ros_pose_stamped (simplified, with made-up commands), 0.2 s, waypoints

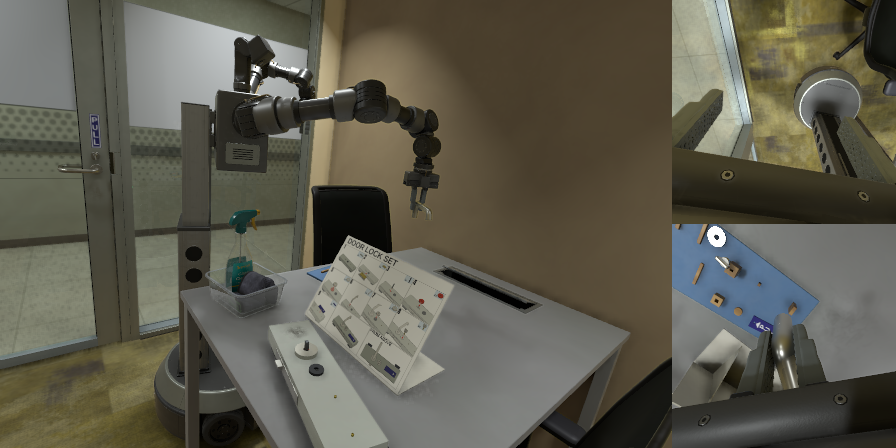R 617 -439 1082, 0 1 -100, 97 -25 0, 19. L 426 468 1283, 0 0 -100, 0 -100 0, 110. Base. Camera -72 -1461 1313, 35 90 -26, 94 -33 10
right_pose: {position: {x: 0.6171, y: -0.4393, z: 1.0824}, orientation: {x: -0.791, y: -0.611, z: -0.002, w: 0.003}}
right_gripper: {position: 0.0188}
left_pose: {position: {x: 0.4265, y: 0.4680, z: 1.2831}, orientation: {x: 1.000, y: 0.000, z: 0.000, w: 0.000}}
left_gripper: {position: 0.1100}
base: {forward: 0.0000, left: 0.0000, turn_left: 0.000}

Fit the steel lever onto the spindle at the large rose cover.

right_pose: {position: {x: 0.6171, y: -0.4393, z: 1.0833}, orientation: {x: -0.791, y: -0.611, z: -0.001, w: 0.002}}
right_gripper: {position: 0.0000}
left_pose: {position: {x: 0.4262, y: 0.4681, z: 1.2831}, orientation: {x: 1.000, y: 0.000, z: 0.000, w: 0.000}}
base: {forward: 0.0000, left: 0.0000, turn_left: -0.015}
